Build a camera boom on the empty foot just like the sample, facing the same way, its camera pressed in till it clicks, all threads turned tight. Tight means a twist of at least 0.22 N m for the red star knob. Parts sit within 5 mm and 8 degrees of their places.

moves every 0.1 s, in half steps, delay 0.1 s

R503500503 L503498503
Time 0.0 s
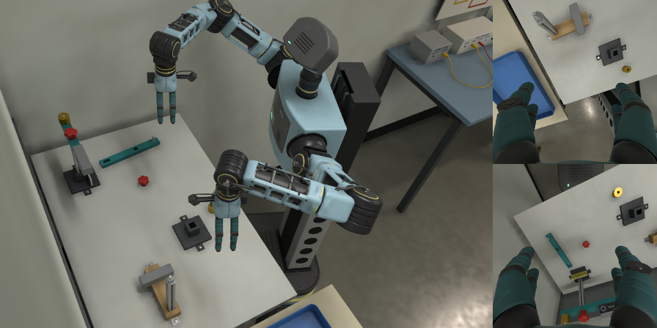C549 R474751511500600500514500401112t519434631i519566631m481566631r481434631e508709578 L521751405500600500486500599112t519566631i519434631m481434631r481566631e595709394

L499498502499500502500
L491500500499502506500
R501498503 L474504499499506517500
L451504497497510530500e495530482
L425502496494514546500e493544477
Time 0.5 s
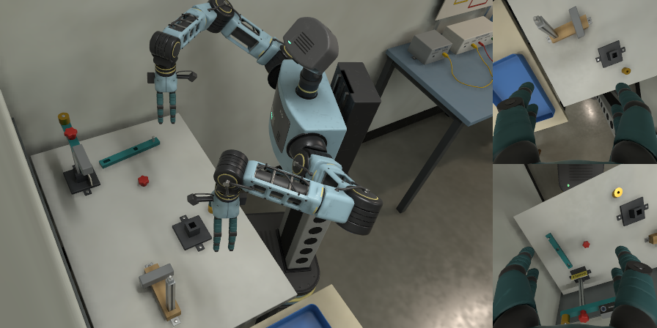C549 R474751511500600500514500401112t519434631i519566631m481566631r481434631e508709578 L518751405495600500488500599112t519566631i519434631m481434631r481566631e595711393

L400494498494520561500e491558472
L377480501491524577500e488572468
L359460501485530590500e480584467
L351438504478534602500
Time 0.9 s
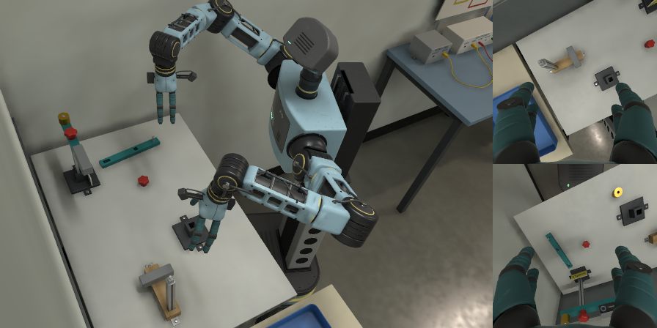C549 R474751511500600500514500401112t519434631i519566631m481566631r481434631e508709578 L503751404468595499497500600112t519566631i519434631m481434631r481566631e594718389

L352418502466538608500
L362404503453540608500
L376398507434542606500
L395402518415542600500
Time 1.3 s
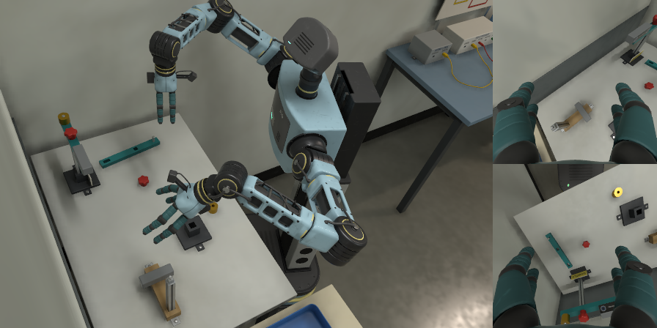C549 R474751511500600500514500401112t519434631i519566631m481566631r481434631e508709578 L475738403418557497514525596112t519566631i519434631m481434631r481566631e589735384

L415414536396544593500e471560496
Re499498497 L435432560380546588500e473546496
L458452593366552586500e477538498
L480476631358560585500e470536497
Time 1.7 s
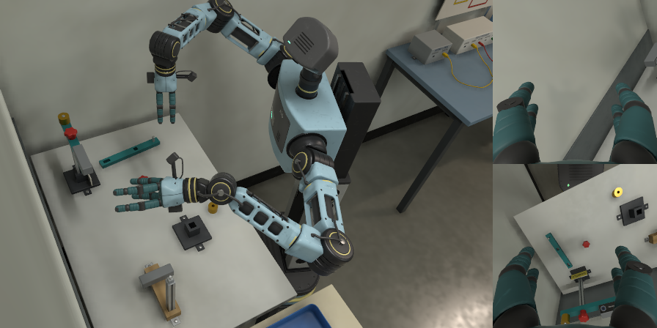C549 R473751511500600500514500401112t519434631i519566631m481566631r481434631e508709578 L462724406401514500510572569112t519566631i519434631m481434631r481566631e585742383

L506504665353568587500
L529534682355578586500
L551564677365588579500
L565590651375594566500
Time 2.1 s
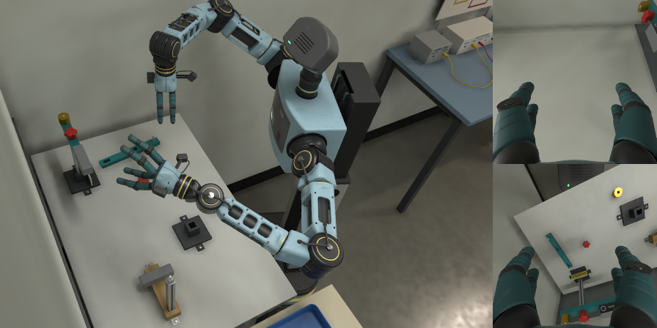C549 R474751511500600500514500401112t519434631i519566631m481566631r481434631e508709578 L461722434413480545472595488112t519566631i519434631m481434631r481566631e579748384

L573612615387594550500
L575628572394592535500e443510509
L571638532395588522500e438500511
L562642495393582513500e430492514
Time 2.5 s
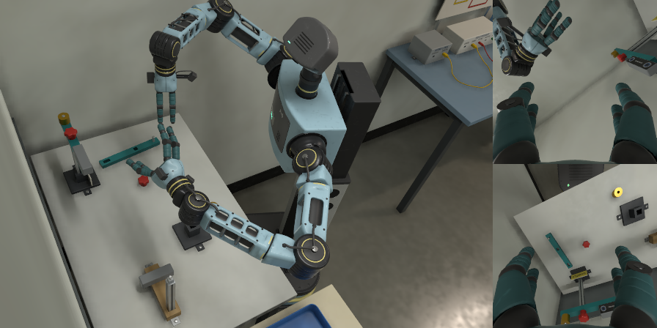C549 R474751511500600500514500401112t519434631i519566631m481566631r481434631e508709578 L473740453452504588433563461112t519566631i519434631m481434631r481566631e571750385

L549640461387576508500e424484518
L530626426380568507500e419476522
L511598399377558505500e420464525
L493562385381546505500e421456528
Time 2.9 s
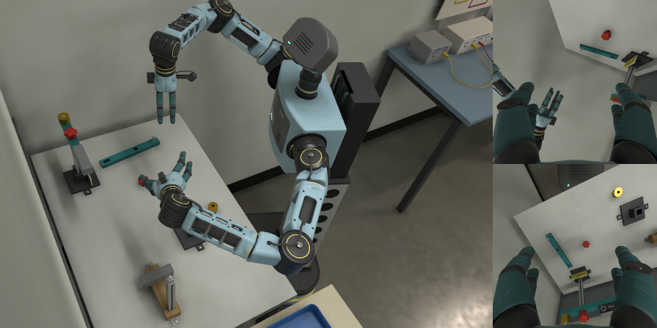C549 R473751511500600500514500401112t519434631i519566631m481566631r481434631e508709578 L481764447488557581413534463112t519566631i519434631m481434631r481566631e560747387

Re499500497 L482526382389534502500e429450531
L477496386401524501500
L479476398412516499500
L483462411425510501500
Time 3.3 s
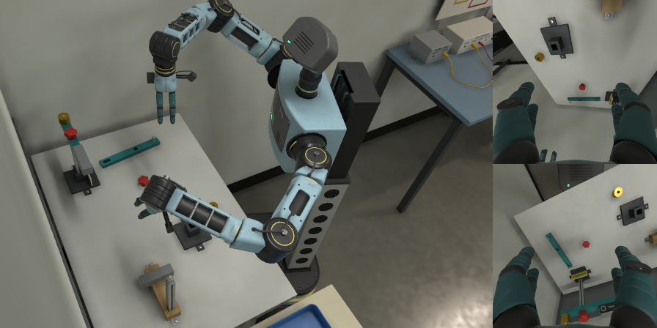C549 R473751511500600500514500401112t519434631i519566631m481566631r481434631e508709578 L479770429498590543406514468112t519566631i519434631m481434631r481566631e552741391

L487458428440506501500
L493460444453502501500
L497470463468500498500
L500482480
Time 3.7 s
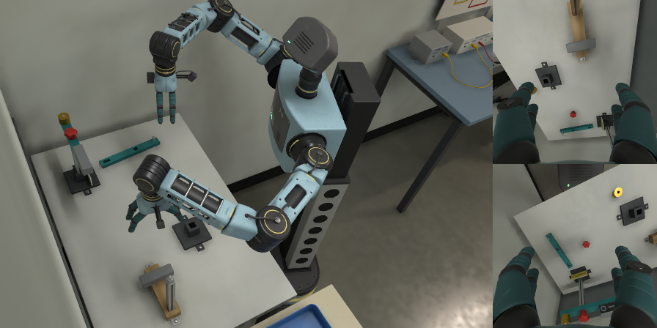C549 R474751511500600500514500401112t519434631i519566631m481566631r481434631e508709578 L476765415500600509405502469112t519566631i519434631m481434631r481566631e547735394

L502490492489500499500
hold
hold
hold
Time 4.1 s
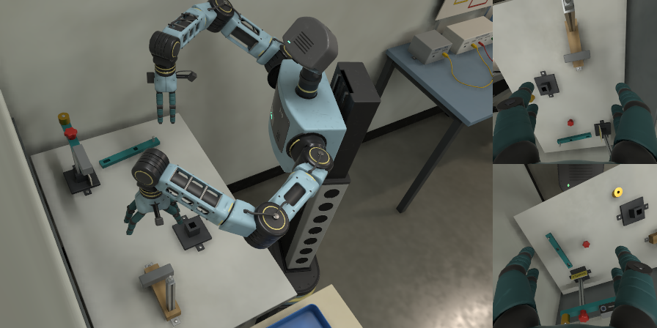C549 R473751511500600500514500401112t519434631i519566631m481566631r481434631e508709578 L476763412500600500405500469112t519566631i519434631m481434631r481566631e546734395

L501498503
hold
B499504506
B496513521
B492525538
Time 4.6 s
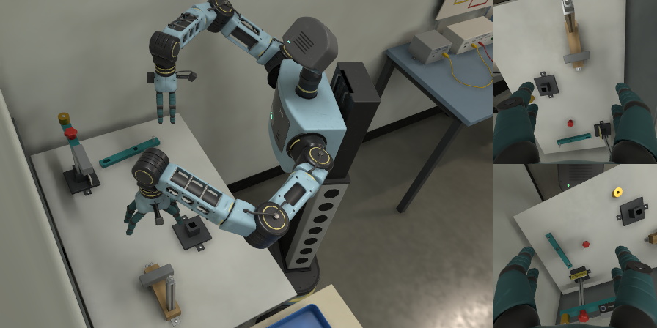C549 R474751509500600500515500401112t519434631i519566631m481566631r481434631e507709574 L477762410500600499405500468112t519566631i519434631m481434631r481566631e550734392

B488532550
B488534553
B490529546
B494519529
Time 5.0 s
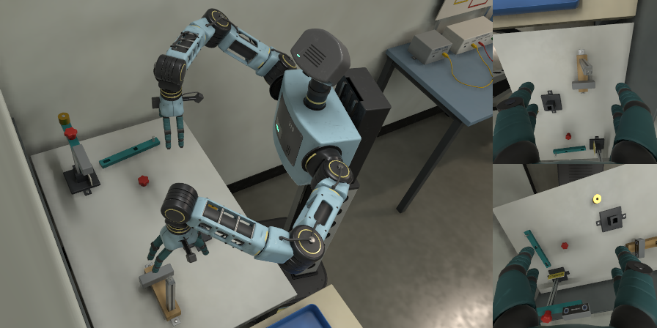C549 R484751477500600501529501404112t519434631i519566631m481566631r481434631e506709548 L501763380500600500411500454112t519566631i519434631m481434631r481566631e575734374

hold
hold
hold
hold
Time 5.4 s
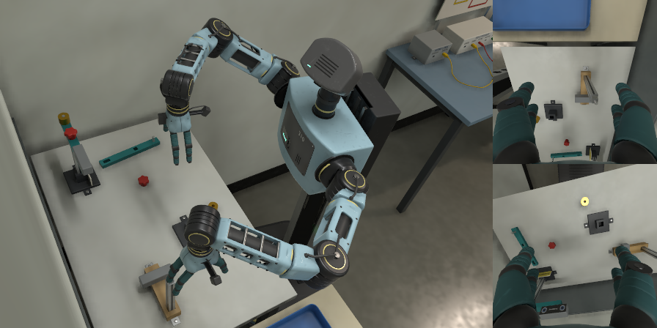C549 R485751473500600500532500405112t519434631i519566631m481566631r481434631e506709546 L506762376500600500413500451112t519566631i519434631m481434631r481566631e578734372

hold
hold
hold
hold
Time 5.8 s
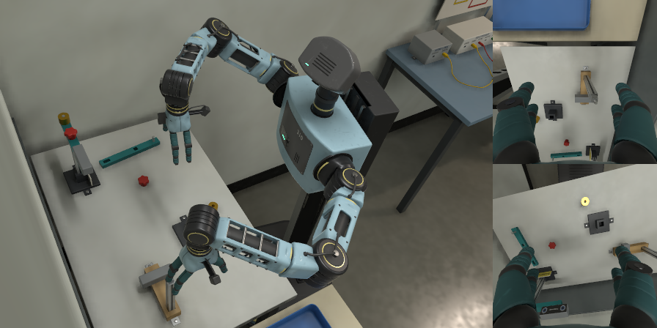C549 R486751472500600501532500405112t519434631i519566631m481566631r481434631e507709545 L507763375500600500413500451112t519566631i519434631m481434631r481566631e578734372

R499500506
hold
hold
hold
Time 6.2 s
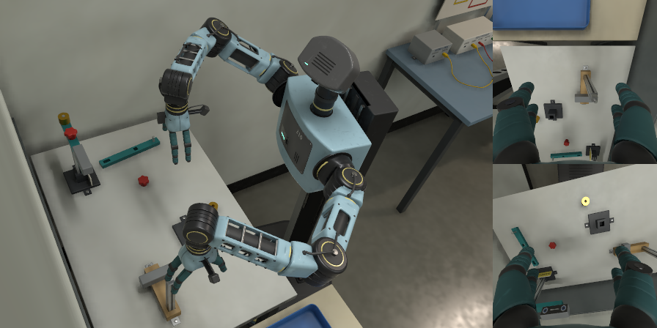C549 R485751472500600500532500405112t519434631i519566631m481566631r481434631e507709545 L506762376500600500413500452112t519566631i519434631m481434631r481566631e578734372

hold
R488504521500498500500t500509500i500491500m500491500r500509500 L497488503504500502500t500490500i500510500m500510500r500490500
R474510543500496500500t500512500i500488500m500488500r500512500 L488478503509500504500t500488500i500512500m500512500r500488500e492480507
R456532568500494500500t500511500i500489500m500489500r500511500 L471478502516500509500t500489500i500511500m500511500r500489500
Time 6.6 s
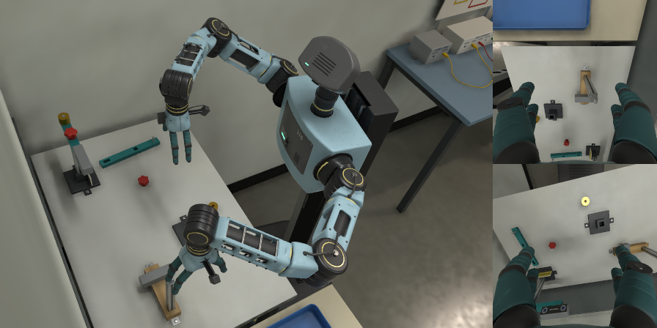C549 R484751473500600500533500406106t519439632i519561632m481561632r481439632e506709547 L506762375500600501413500452105t519560632i519439632m481439632r481561632e578733373

R442554588500492500500t500511499i500490499m500490499r500510499 L453486501520500514500t500489500i500511500m500511500r500489500
R433576599500488500500t500511500i500489500m500489500r500511500e487542576 L445506501526498516500t500489500i500511500m500511500r500489500
R428586604500486500500t500511500i500489500m500489500r500511500e491546577 L445524499527498517500t500489500i500511500m500511500r500489500
R428594604500484500500t500512500i500488500m500488500r500512500e495548573 L456536500526498516500t500489500i500511500m500511500r500489500
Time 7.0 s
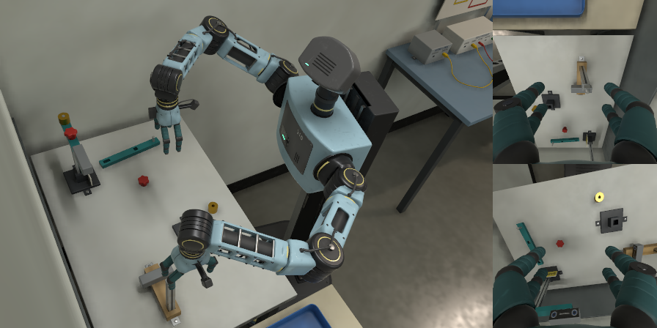C549 R476758485500600500537500407081t519452631i519550631m481550631r481450631e504714556 L500760375494599511413500451081t519547631i519451632m481451632r481549632e575731374

R430596604500484500500t500512500i500489500m500489500r500511500e498550567 L470540499522498514500t500489500i500511500m500511500r500489500
R433600603502484501500t500511500i500489500m500489500r500511500 L483536499515500511500t500489500i500511500m500511500r500489500
R434602602501484503500t500505500i500490500m500490500r500510500 L491532500512500508500t500495500i500510500m500510500r500490500
R435604600501484503500t500504500i500495500m500495500r500505500 Lt500496500i500505500m500505500r500495500
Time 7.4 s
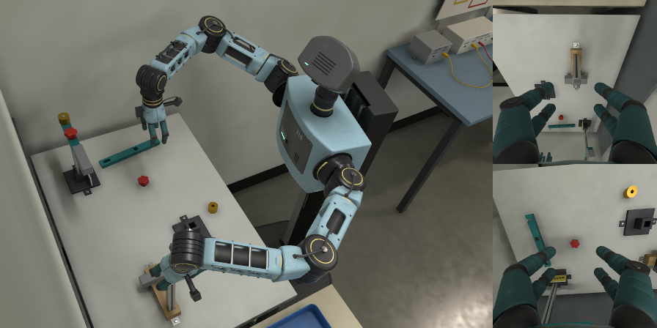C549 R464774501501600500545499411054t519467631i519536631m481536631r481464631e504722567 L493766375487596524413500451054t519534631i519463632m481464632r481537632e573735374

R435606600501484503500 Li500502499m500502499r500498499
R436606596500484500500t500507498i500491498m500491498r500509498 L502502501t500492498i500509498m500509498r500491498
R439606591499486502500t500501500i500498500m500498500r500502500e498542514 Lt500499500i500502500m500502500r500498500
R446602581501488503500t500499500 Lt500501500
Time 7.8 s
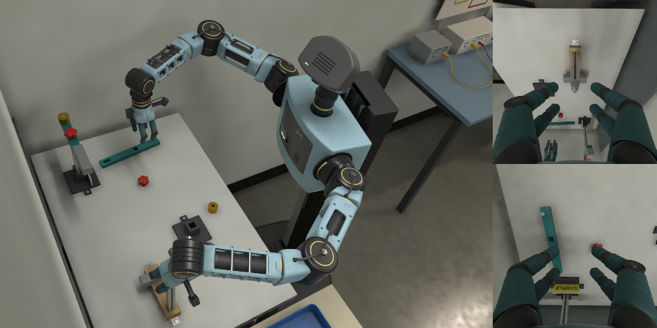C549 R452794519501600499554499416039t519473630i519528631m481528631r481472631e504733575 L492769375485595527413500451039t519527631i519472631m481472631r481528631e574736374

R456592568501490503500t500497501
R469576549501492503500
R480560530
R491536516
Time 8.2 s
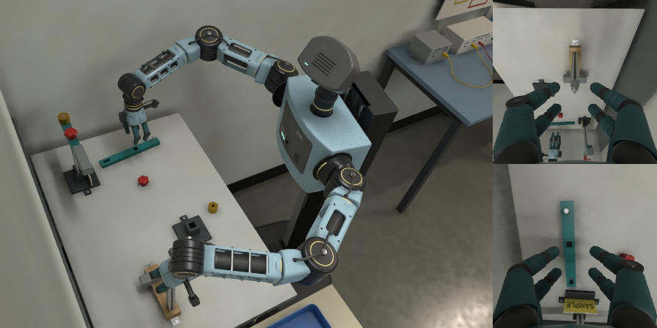C549 R444809530501600500559499419043t519471631i519529631m481529631r481471631e504738576 L492769375485595527413500451042t519529631i519471631m481471631r481529631e574737374

R497518507
hold
hold
hold
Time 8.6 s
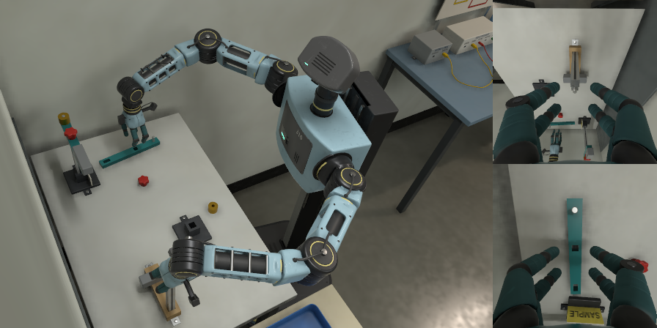C549 R443813531500600500559500419043t519471631i519529631m481529631r481471631e504739576 L492769375485595527413500451043t519529631i519471631m481471631r481529631e574737374

hold
hold
L504498502
R504496500 L505498504
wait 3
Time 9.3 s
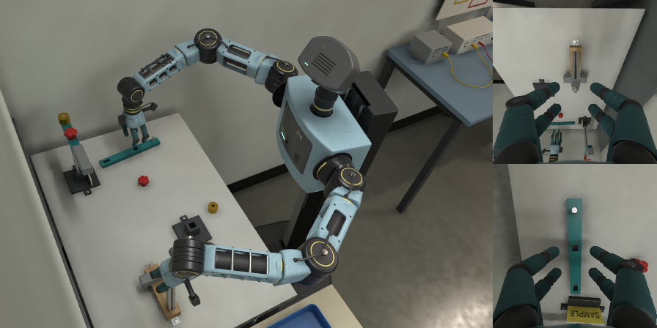C549 R443812531500600500559500419043t519471631i519529631m481529631r481471631e504739576 L493769376485595527413500451043t519529631i519471631m481471631r481529631e574737374

hold
L503518499
L501538498
L501560498
L503574499
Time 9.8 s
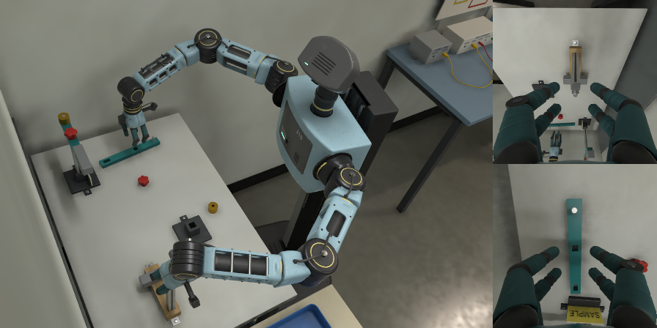C549 R443812531500600500559500419043t519471631i519529631m481529631r481471631e504739576 L492774375485595527413500451043t519529631i519471631m481471631r481529631e575738374

L503578499
L504576500
L504562502
L504548502
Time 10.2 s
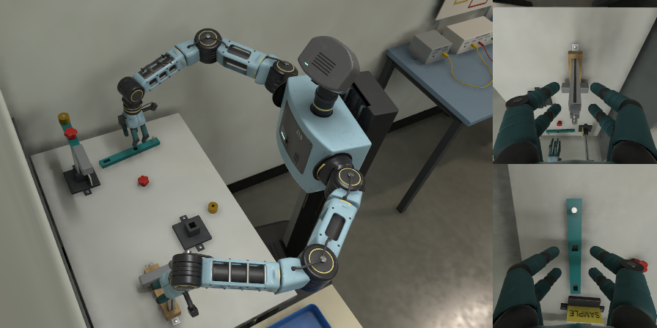C549 R443812531500600500559500419043t519471631i519529631m481529631r481471631e504739576 L492786375485595527413500451043t519529631i519471631m481471631r481529631e576743373

L502530501
hold
hold
hold
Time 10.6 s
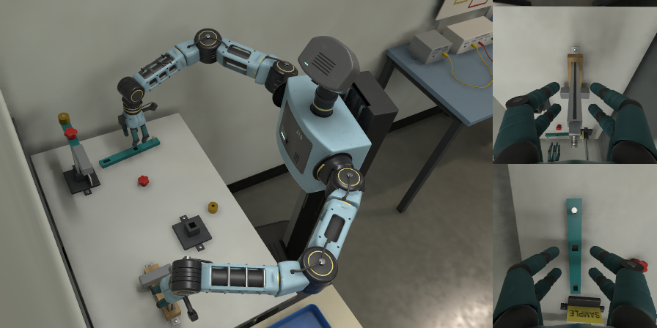C549 R443812531500600500559500419043t519471631i519529631m481529631r481471631e504739576 L492790375485595527413500451043t519529631i519471631m481471631r481529631e576745372

hold
Lm500508500r500492500
Lm500510502r500490502
Lm500510501r500490501
Lm500511500r500489500
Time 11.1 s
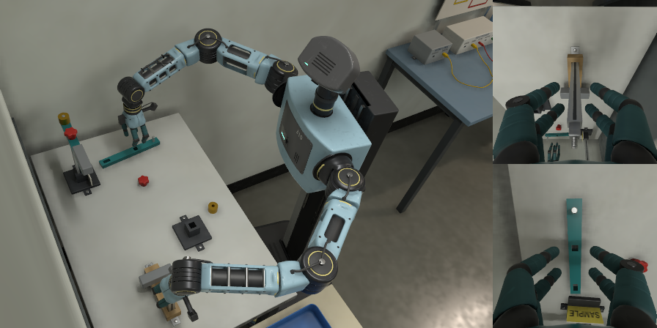C549 R443812531500600500559500419043t519471631i519529631m481529631r481471631e504739576 L492790375485595527413500451043t519529631i519471631m481479633r481521633e576745372

Lm500513499r500487499
Lm500510499r500490499
Lm500514497r500486497
Lm500516496r500485496
Lm500515495r500485495
